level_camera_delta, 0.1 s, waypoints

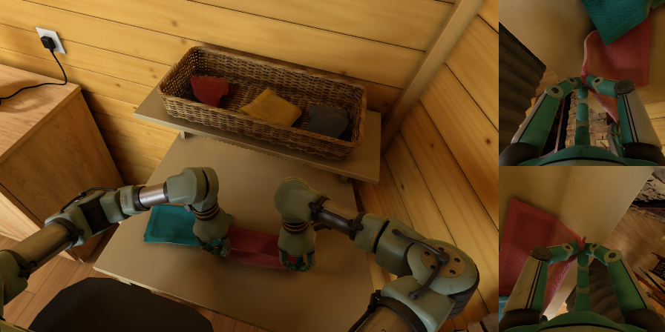R 183 745 263, 22 93 -29, -24 -24 -94, 1, tips 0 -13 145, 5 4 147, -3 4 144. L -22 764 305, 22 94 -24, 23 19 95, 1, tips 0 15 145, 4 -1 147, -6 -2 147. Base. Camera 874, 6 79 61, 100 -7 0

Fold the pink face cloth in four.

R499514488498500500543t500532477i462477457m532479465 L499510492499500501549t500468478i460522454m541521455 B500500500
